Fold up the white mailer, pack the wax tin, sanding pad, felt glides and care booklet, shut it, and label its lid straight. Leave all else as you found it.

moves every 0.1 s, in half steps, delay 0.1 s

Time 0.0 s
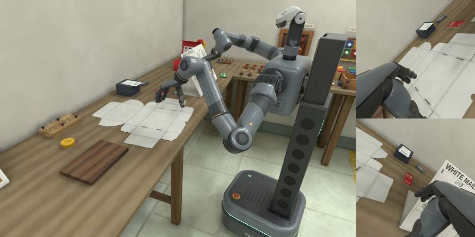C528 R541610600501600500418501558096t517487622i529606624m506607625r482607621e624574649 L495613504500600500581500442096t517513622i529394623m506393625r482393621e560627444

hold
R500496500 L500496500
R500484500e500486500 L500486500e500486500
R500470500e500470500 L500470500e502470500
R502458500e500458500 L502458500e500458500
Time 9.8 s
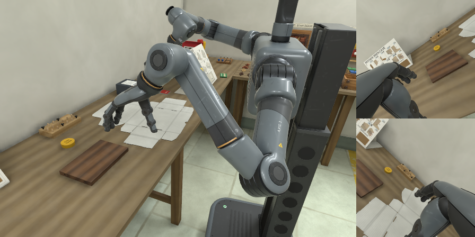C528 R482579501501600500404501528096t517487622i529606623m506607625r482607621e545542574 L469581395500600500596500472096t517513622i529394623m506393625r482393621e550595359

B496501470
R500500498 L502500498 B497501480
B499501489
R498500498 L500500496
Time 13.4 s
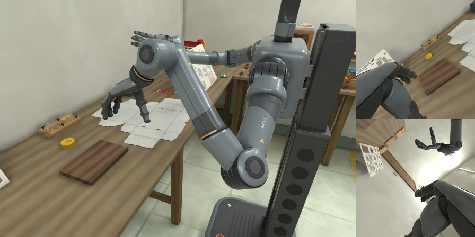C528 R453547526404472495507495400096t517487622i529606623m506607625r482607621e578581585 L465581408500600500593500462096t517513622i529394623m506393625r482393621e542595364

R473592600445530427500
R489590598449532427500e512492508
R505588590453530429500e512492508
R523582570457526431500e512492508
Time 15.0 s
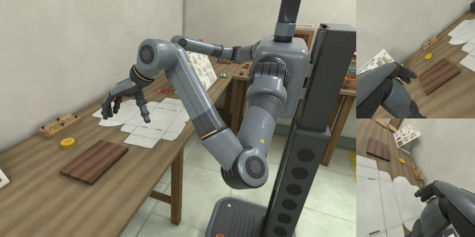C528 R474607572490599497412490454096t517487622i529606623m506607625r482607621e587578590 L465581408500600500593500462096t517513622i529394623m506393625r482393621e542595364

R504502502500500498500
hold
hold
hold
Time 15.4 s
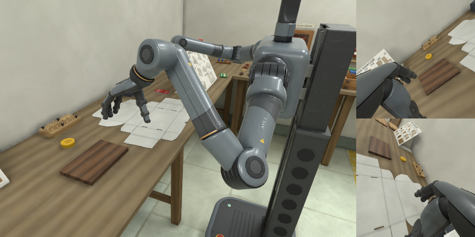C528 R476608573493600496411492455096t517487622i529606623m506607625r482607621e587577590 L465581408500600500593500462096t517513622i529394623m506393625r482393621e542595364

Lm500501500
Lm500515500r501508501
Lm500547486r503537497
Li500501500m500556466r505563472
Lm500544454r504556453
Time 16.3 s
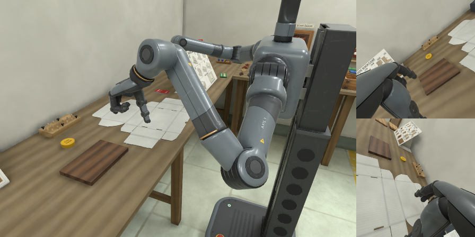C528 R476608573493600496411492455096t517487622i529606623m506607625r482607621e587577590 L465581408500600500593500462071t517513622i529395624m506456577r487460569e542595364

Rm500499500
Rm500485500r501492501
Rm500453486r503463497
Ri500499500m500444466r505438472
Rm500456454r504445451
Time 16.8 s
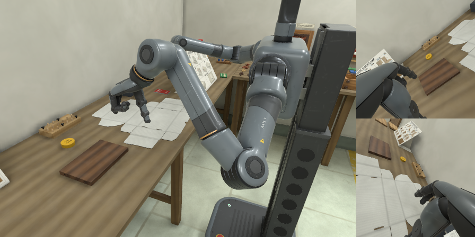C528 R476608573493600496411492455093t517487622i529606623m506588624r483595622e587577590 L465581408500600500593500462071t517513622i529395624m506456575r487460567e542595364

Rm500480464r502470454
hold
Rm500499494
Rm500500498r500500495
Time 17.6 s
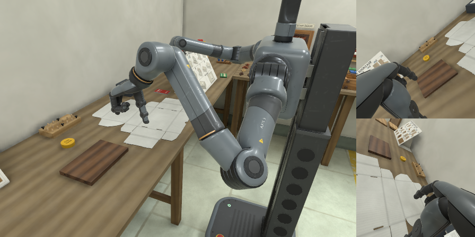C528 R475610574493600497411492455062t517492623i528596625m506544575r487540567e587578590 L464584413500600500590500456062t517508623i528404625m506456575r487460567e541596365

R488530516t500510496i499489486 L475554586502530504500t500490496i499511486
R490530514t500510491i500495492 L477554586502530504500t500490491i500505492
R490530514t500512485i500497493 L477554586502530504500t500488485i500503493
R488530514t500510493i500498499m500500499 L477554586504530504500t500490493i500502499m500500499
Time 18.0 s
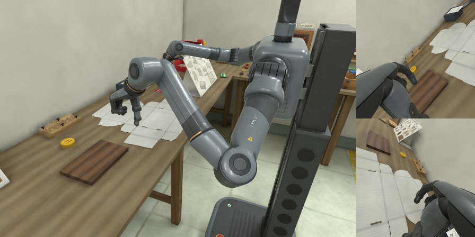C528 R472617577493600496411492454039t517506621i527580613m506544575r487541567e584580588 L458596432498600501578502437039t517494621i527420613m506456575r487460567e536597368

R488530516t500513501i499487495m500500497r500500498 L475556586504528504500t500487501i499513495m500500497r500500498
R488530516t500500498i500499498m500499500r500499500 L475556586502528504500t500500498i500501498m500500499r500500501
R488530516t500504498i500496499m500499500r500500499 L475554586502530504500t501496498i500504499r500500499
R490530516t500496494i501506500m500500501r500500501 L477554586504530504500t500504494i501494500m500500502r500500501
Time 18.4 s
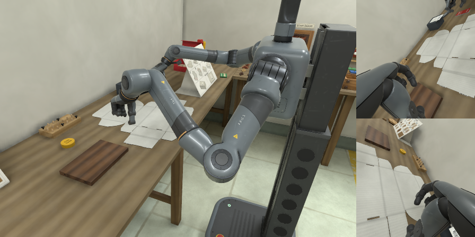C528 R470623581493600496411492454023t517519615i526572609m506544573r487540565e582582586 L452608450496600503563505422023t517481615i526428609m506456573r487460566e529599375

R490530514t500498496 L477554586504530504500
R488530516t500497497r500500501 L475554586502530504500
R488530516 L475552586502528504500
R488530516 L475554586504528504500t500501499
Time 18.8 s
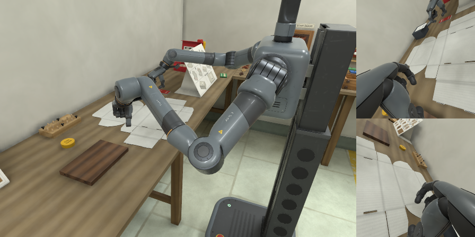C528 R467630584493600496411492455029t517515608i527578609m506544574r487540566e578584584 L447620469495600505543507410030t517485609i527422609m506456575r487460567e520601387

R488530514 L477554586504530504500t500500499
R488530514 L477554586502530504500
R488530514 L475554586502530504500
R490530516 L475554586502528504500
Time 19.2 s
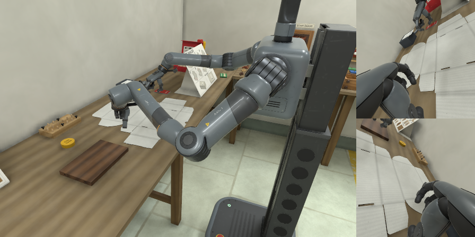C528 R464637587493600496411492454030t517515608i527578609m506544574r487540567e574585581 L441632487495600508522509403030t517485608i527422609m506456575r487460567e512601402

R492524512 L481540566502522504500
L492518532
hold
L502496498502500500500
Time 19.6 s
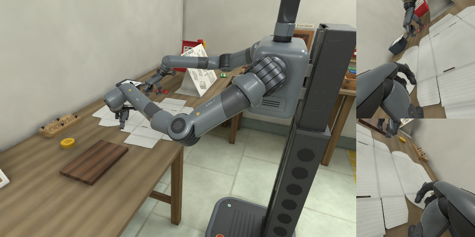C528 R462642590493600496411492455030t517515608i527578609m506544574r487540567e570586579 L437641501494599510507510401030t517485608i527422609m506456575r487460567e507599416

hold
hold
hold
R502524502 L500522502
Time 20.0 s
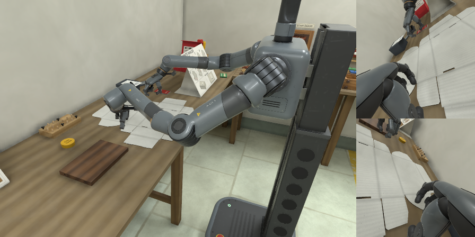C528 R463642589493600497411492455030t517515608i527578609m506544574r487540567e570586579 L437641501495599510507511401030t517485608i527422609m506456575r487460567e507599416

R502544504 L500542502
R500550502 L500548502
R500540500 L500540502
R502522500 L502522500
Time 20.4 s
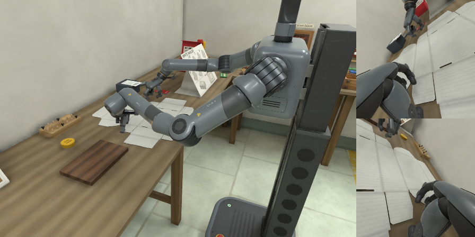C528 R463649590493600497411492455030t517515608i527578609m506544574r487540567e569588577 L437648501495599511507511401030t517485608i527422609m506456575r487460567e508600417

hold
R500498500
hold
hold
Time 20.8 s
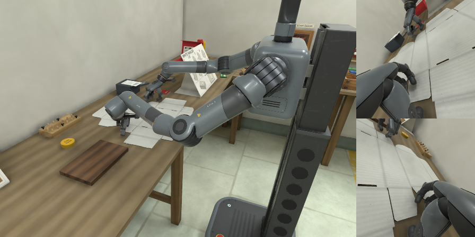C528 R463652590493600497411492455030t517515608i527578609m506544574r487540567e568588576 L437650501494599511507511401030t517485608i527422609m506456575r487460567e508601418

R500502500 L500502500
L500504500
R500502500 L500504500
R500504500 L500502500
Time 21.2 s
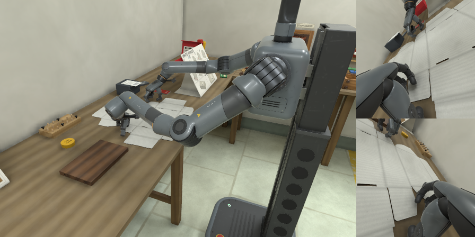C528 R463652590493600497411492455030t517515608i527578609m506544574r487540567e568588576 L437651501494599511507511401030t517485608i527422609m506456575r487460567e508601418

L500502500
R500502498 L500504500
hold
hold
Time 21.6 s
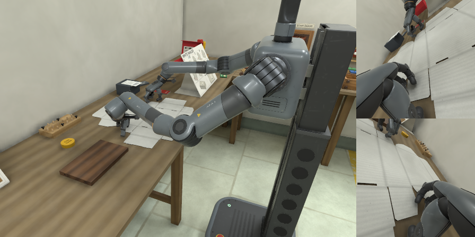C528 R463653590493600497411492455030t517515608i527578609m506544574r487540567e568589575 L437651501494599511507511401030t517485608i527422609m506456575r487460567e508601418

hold
R500502500
R500504500 L500504500t500501500
R500504500
R500506500 L500506500
hold
Rt500499500
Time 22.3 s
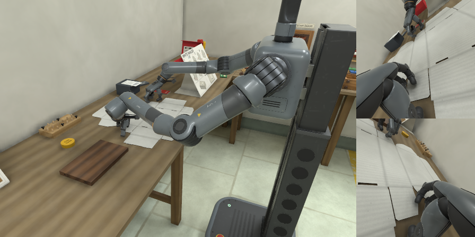C528 R463653590493600497411492455029t517515608i527578609m506544574r487540567e567589575 L437651501494599510507511401030t517485608i527422609m506456575r487460567e508601419

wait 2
B496500500
B484500500
Lt501501501 B468500500
Lt502502501 B455500500
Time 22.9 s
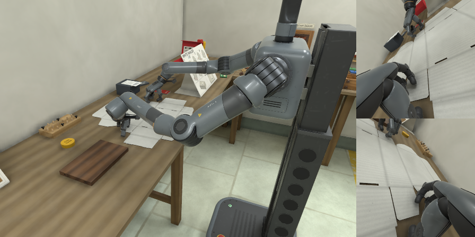C528 R464653589493600497411493455028t516516607i527578609m506544574r487540567e570588574 L438652501494599510507511401029t515484607i527422609m506456575r487460567e511601418

Rt502497501 Lt503503501 B450500500
Rt502496501 B453500500
Rt502497501 Lt503503501 B463500500
Lt501500500 B478500501
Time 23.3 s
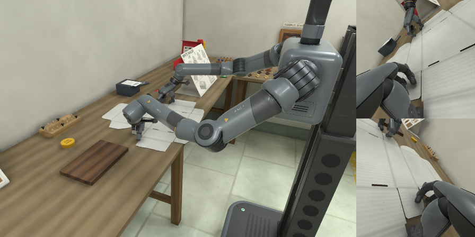C528 R485653581493600497411492455030t517514608i527578609m506544574r487540567e589589566 L459651492494599510506511401031t517486608i527422609m506456575r487460567e530601410

Rt501500500
hold
Rt500501500 Lt499500500
hold
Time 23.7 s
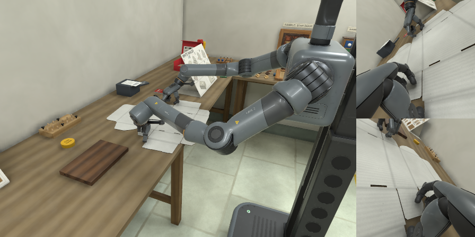C528 R489653579493600497411492454031t518513608i527578609m506544574r487540567e594589564 L463651490494599511507511401031t519486608i527422609m506456575r487460567e535601408

R500508500
Rt499501500 Lt498500500
hold
Rt498501500 Lt498500500
hold
Rt498500500
R496502496 L500502504
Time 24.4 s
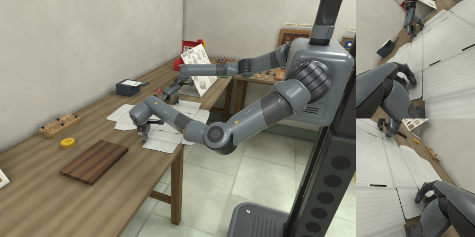C528 R489653579493600497411492455029t518515608i527578609m506544574r487540567e594589564 L463651490494599510507511401030t517485608i527422609m506456575r487460567e535601408

R494502484 L504502510500502500500
R500502472 L510502506498508498500
R516502464500502498500t500499500 L518504490498518498500
R529502460500506498500t501499500 L524502474498524498500
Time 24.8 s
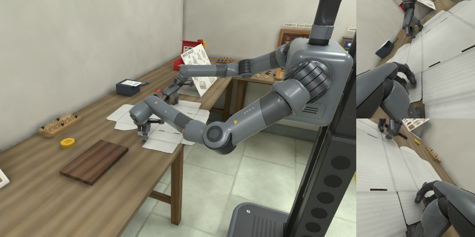C528 R489653576493600497411492454029t516515608i527578609m506544574r487540567e595590565 L464652491495599510504510401030t516485608i527422609m506456575r487460567e535601408

R535502458500506500500 L526502464498528498500
R537502456500506502500t502499500 L524502460498530496500t501501500
R537504456500506500500 L526504460498532496500
R537504456498506500500 L526504460496532496500t502501500
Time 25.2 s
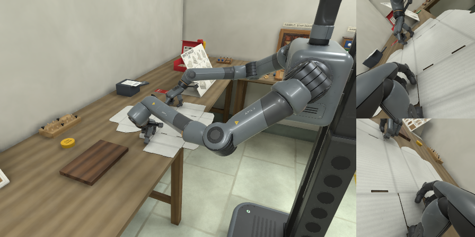C528 R496653567493600498409493458030t516515608i527578609m506544574r487540567e607594569 L470652485499600509484508402030t516485608i527422609m506456575r487460567e534600405

R537504456498506500500t502499500 L526504462496532496500
R530504464 L520502470498526496500
R516504480500502500500 L510502484t501502501
hold
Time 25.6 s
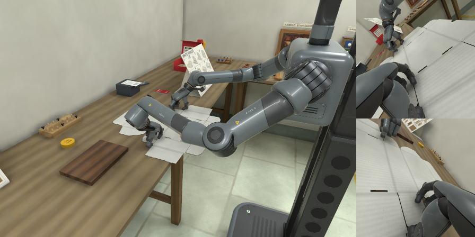C528 R503653559493600497408493462030t517515608i527578609m506544574r487540567e616597570 L476652477502600507463507408030t517485608i527422609m506456575r487460567e534599402

hold
R498482498500502498500t501502500i500498500 L490502502
R496460488500506498500t500504499i500496499 L482502502500500500500
R491460456500514496500t500510498i499491497m500500497r500500497 L480502504
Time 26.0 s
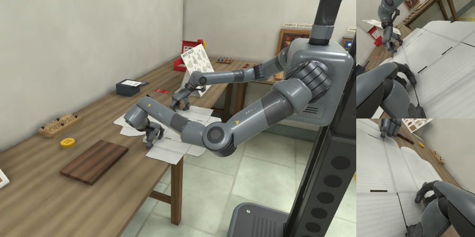C528 R504653558493600497408493462030t518514608i527578609m506544574r487540567e617597571 L476652477503600507462507408030t518485608i527422609m506456575r487460567e533598403

R489480420502522492500t500515497i499485495 L480502504
R487490400502526490500t499498500i500502501m500500501r500500501 Lt499501500
R487496398502528490500
R491508410502526490500
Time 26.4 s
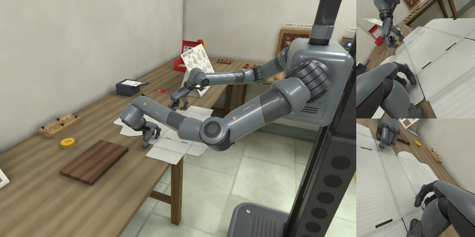C528 R502646546498600499404497474013t518526606i526567605m506544572r487540564e614600567 L472652477503600507462507408031t518486608i527422609m506456575r487460567e531596406

R493522428502520492500t500496501
R495532460 Lt499501500
R498536488
R500536500500500500500
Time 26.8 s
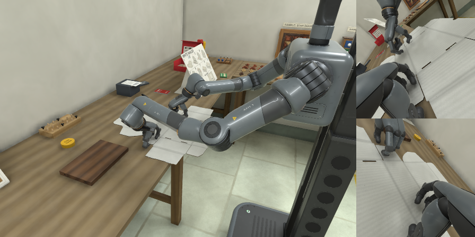C528 R501650527504600500401504491027t517517608i527576609m506544575r487540567e608605559 L472652477503600507462507408031t518486608i527422609m506456575r487460567e531596406

R500530500 L500502502
R502524500 L500502506t499500500
Ri500502502 L502502512
Ri500502503 L502504514
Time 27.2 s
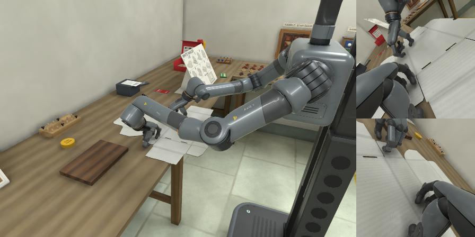C528 R500653527503600500400503491026t517517607i527575607m506544575r487540567e608606558 L472652478503600507462507408031t517486608i527422609m506456575r487460567e531596406

R504522502 L502504514
Ri500503504
Lt500499500
Ri500504504
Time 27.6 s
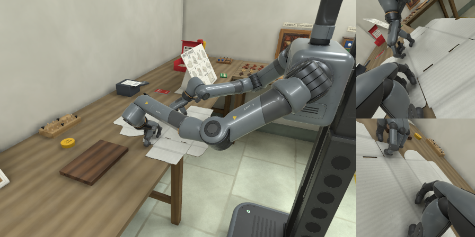C528 R500653527503600500400503491026t517517607i527574607m506544575r487540567e608607558 L473652480503600507462507408031t517486608i527422609m506456575r487460567e531596407

hold
Ri500505504
R504526502500500496500 L500504508
R504530502500500498500i500506505 L502504512t501500500
L502504512
Ri501507505
